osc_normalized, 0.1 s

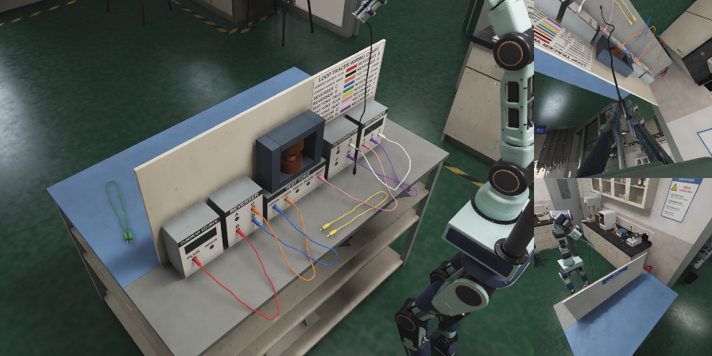R 536 126 1539, 38 51 -77, -80 60 0, 11. Base. Camera -155 1162 2096, 51 -49 -70, -69 -72 0

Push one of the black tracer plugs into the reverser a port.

[-0.069, 0.070, 0.007, -0.017, 0.016, -0.012, 0.92, 0.000, 0.000, 0.000]
